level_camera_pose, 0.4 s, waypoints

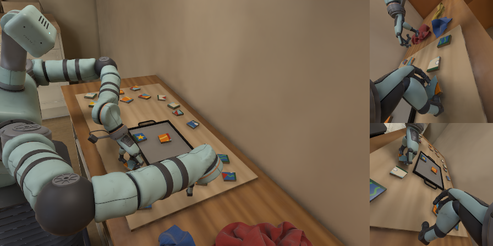R 61 552 514, 0 100 0, -5 0 100, 30, tips 12 10 91, 13 69 92, 6 36 62. L -131 606 636, 0 100 0, -93 0 37, 19, tips 14 -17 91, 14 -61 92, 5 -37 56. Base. Camera 627, 5 54 84, 100 -10 0
R515638378500600500495500600030t500500500i500500500m500500500 L467651409500600500407500537019t500500500i500500500m500500500 B500500500

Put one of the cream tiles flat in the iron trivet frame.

R515638378500600500495500600031m500501500 L469645417499600500404499526005t500495499i501507498m500499497
